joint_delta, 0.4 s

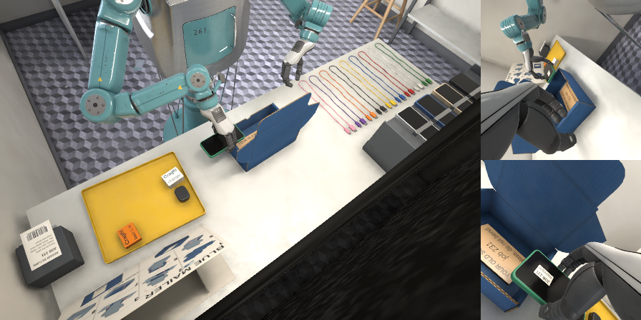R joints 53 41 -62 129 26 -92 66, 452 -143 106, -1 0 -100, 100 7 -1, 63, tips 15 7 124, 21 84 125, 4 84 125. L joints 20 40 -8 137 68 -87 -41, 393 189 152, 31 1 -95, -13 99 -3, 30, tips 15 -24 124, 21 -69 125, 4 -70 125. Torso joints 265. Base. Camera 892 -429 890, -38 32 -87, 56 83 6

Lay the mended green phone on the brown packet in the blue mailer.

R551277427357431426549485t501522498i499488499m500492499 L500500501501501500500501t500500500i500500500m500500500
